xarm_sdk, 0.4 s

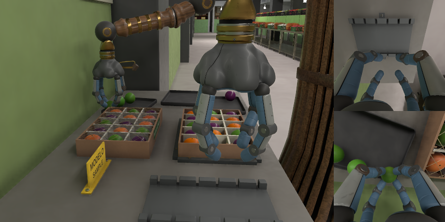R 765 -292 869, -1 0 -100, 88 48 -1, 34, tips 0 -27 178, 26 0 178, 1 26 178, -28 1 178. L 640 504 980, 0 0 -100, -92 -40 0, 55, tips 0 37 179, 37 0 179, 0 -37 178, -37 0 179. Camera 891 965 1195, -27 -92 -28, -96 28 0
right.set_servo_cartesian([765.3, -291.8, 868.6, -179.7, 0.0, 118.9])
right.set_gripper_position(147)
right.move_thumb(0.0, -27.2, 178.2)
right.move_index(26.4, 0.1, 178.4)
right.move_middle(0.6, 26.3, 178.3)
right.move_ring(-27.9, 0.6, 177.8)
left.set_servo_cartesian([640.0, 503.5, 979.6, 179.8, 0.2, -66.5])
left.set_gripper_position(239)
left.move_thumb(0.0, 37.4, 178.7)
left.move_index(37.4, 0.0, 178.8)
left.move_middle(0.1, -37.2, 178.4)
left.move_ring(-36.7, 0.4, 178.8)

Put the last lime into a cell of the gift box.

right.set_servo_cartesian([764.5, -291.7, 878.2, -179.7, 0.0, 118.8])
right.set_gripper_position(82)
right.move_thumb(0.0, -20.2, 175.2)
right.move_index(15.2, 0.2, 173.0)
right.move_middle(0.3, 15.4, 173.1)
right.move_ring(-17.9, -0.4, 173.8)
left.set_servo_cartesian([639.8, 503.5, 979.8, 179.8, 0.2, -66.5])
left.set_gripper_position(240)
left.move_thumb(0.0, 37.5, 178.7)
left.move_index(36.9, 0.0, 178.8)
left.move_middle(0.1, -37.3, 178.3)
left.move_ring(-36.8, 0.4, 178.7)
